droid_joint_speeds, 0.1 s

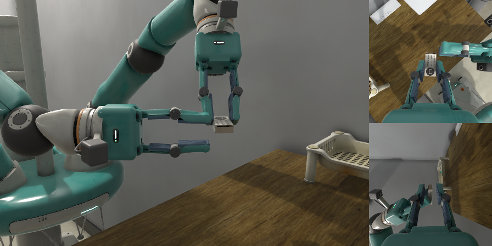R joints -11 45 79 -72 -39 129, 718 45 140, 63 78 -1, 4 -4 -100, 26. L joints -13 51 25 -4 77 150, 703 104 156, 46 -34 -82, -60 -80 0, 26. Torso joints 283. Camera 1030 -233 260, -75 61 -25, 63 78 0

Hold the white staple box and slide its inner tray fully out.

[-0.05, 0.18, -0.28, -0.05, 0.00, 0.23, 0.72, -0.01, -0.03, 0.05, -0.01, -0.03, 0.01, 0.77, 0.000]
